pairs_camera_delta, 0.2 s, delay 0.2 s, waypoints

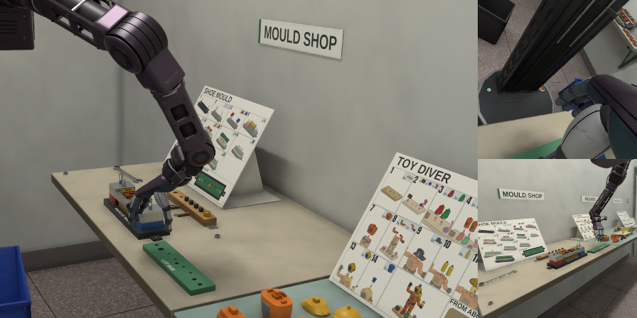R -187 138 1366, -4 97 24, -95 -11 29, 73, tips 13 -2 105, 18 82 105, 3 84 105, -11 82 103, -23 81 89. Base. Camera 594, 4 -96 -27

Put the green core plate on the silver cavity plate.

position x=+16 y=+8 z=-5 rotation rx=-1.1 ry=+35.1 rz=+9.4 grip=-3 thumb thumb_x=+0 thumb_y=+0 thumb_z=+0 index index_x=+0 index_y=-1 index_z=+0 middle middle_x=+0 middle_y=-4 middle_z=+0 ring ring_x=+0 ring_y=+0 ring_z=+0 little little_x=+0 little_y=+1 little_z=+0 | base forward=+0 left=+0 turn_left=+0.0
